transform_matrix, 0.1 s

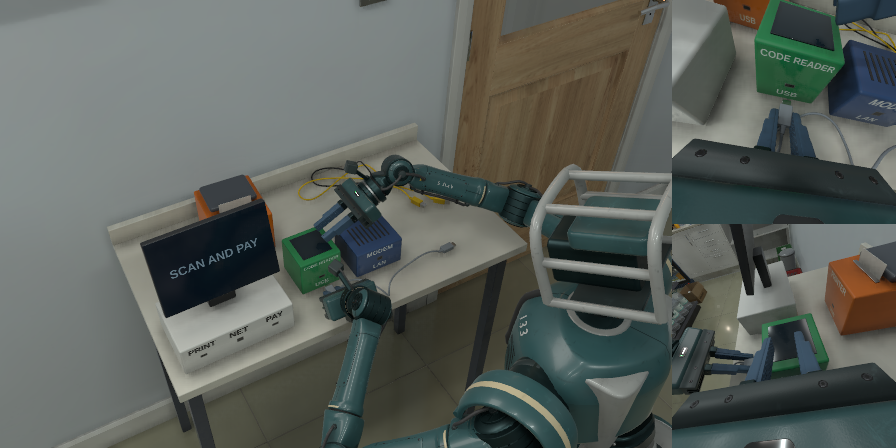R 624 -13 129, 35 81 -47, 92 -40 0, 30. L 544 54 36, 73 -32 -61, -40 -92 1, 17. Base. Camera -106 821 1182, 47 -56 -68, -78 -63 -2
right matrix: 0.187 0.918 0.351 0.624 0.432 -0.397 0.810 -0.013 0.882 0.000 -0.471 0.129; gripper: 0.030
left matrix: 0.560 -0.397 0.728 0.544 -0.234 -0.918 -0.320 0.054 0.795 0.009 -0.607 0.036; gripper: 0.017
base: 0.000 0.000 0.000

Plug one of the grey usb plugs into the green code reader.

right matrix: 0.187 0.918 0.351 0.624 0.432 -0.398 0.809 -0.013 0.882 0.000 -0.471 0.128
left matrix: 0.560 -0.397 0.728 0.546 -0.234 -0.918 -0.320 0.053 0.795 0.009 -0.607 0.037; gripper: 0.000
